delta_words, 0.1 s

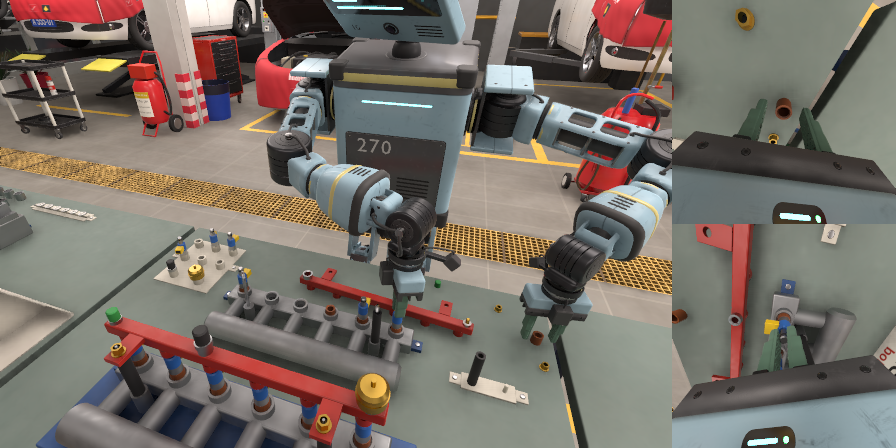R 130 531 513, -1 100 -1, 7 -1 -100, 11. L 443 609 513, 0 100 0, 99 0 -16, 46. Base. Camera 1486, 0 54 84, 100 0 0

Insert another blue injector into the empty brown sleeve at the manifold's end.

R down 1 open 13 L right 0 close 40 B500500500
